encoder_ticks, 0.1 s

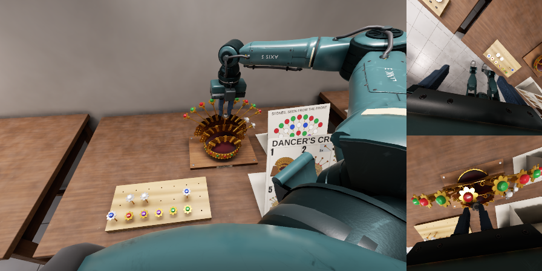R joints 103 68 -112 94 -86 79 -125, 459 -408 246, 1 -1 -100, -50 -87 0, 21. L joints 123 41 -97 92 -65 103 -128, 450 201 484, 0 0 -100, 0 -100 0, 110. Torso joints 458. Base. Head -36 46. Camera 95 -48 638, 57 -41 -72, -58 -81 0
3224,2827,770,3121,1065,2951,620,21,3446,2519,940,3097,1312,3224,594,110,458,0,0,2048,1642,2568

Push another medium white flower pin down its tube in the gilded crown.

3238,2797,756,3172,1067,2944,696,21,3445,2519,940,3097,1311,3223,594,110,459,0,0,2048,1644,2567
